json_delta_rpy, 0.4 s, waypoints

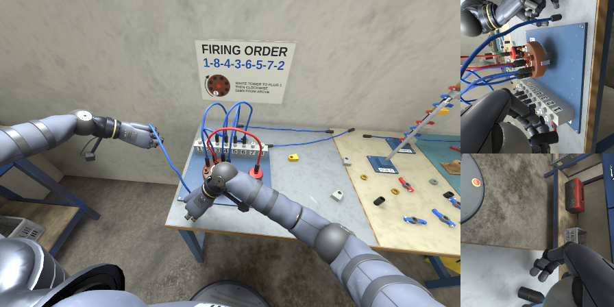R 375 192 37, 36 25 -90, -84 51 -20, 39, tips 16 19 124, 24 73 125, 6 73 125, -10 40 66, -21 39 59. L 532 411 180, 77 -4 -64, 18 97 15, 10, tips 14 -31 125, 24 -55 126, 6 -56 125, -10 -43 56, -22 -42 51. Base. Camera 127 20 638, 65 16 -74, 24 -97 0

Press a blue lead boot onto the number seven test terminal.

{"right": {"position": {"x": 8.1, "y": 11.1, "z": -8.0}, "rotation": {"roll": 0.1, "pitch": -0.1, "yaw": 0.1}, "grip": 0.28, "thumb": {"thumb_x": -0.1, "thumb_y": 6.1, "thumb_z": 0.0}, "index": {"index_x": 0.0, "index_y": -8.1, "index_z": 0.0}, "middle": {"middle_x": 0.0, "middle_y": -8.1, "middle_z": 0.0}, "little": {"little_x": 0.4, "little_y": 0.4, "little_z": -0.6}}, "left": {"position": {"x": 0.0, "y": -0.5, "z": 0.1}, "rotation": {"roll": 0.0, "pitch": -0.1, "yaw": -0.1}, "grip": 0.00, "thumb": {"thumb_x": 1.8, "thumb_y": -19.1, "thumb_z": -6.0}, "index": {"index_x": -2.5, "index_y": 11.3, "index_z": -4.2}, "middle": {"middle_x": -0.3, "middle_y": 7.0, "middle_z": -3.9}, "ring": {"ring_x": -0.3, "ring_y": 0.2, "ring_z": -0.1}, "little": {"little_x": 0.8, "little_y": 1.0, "little_z": 0.7}}, "base": {"forward": 0.1, "left": 0.0, "turn_left": 0.0}}
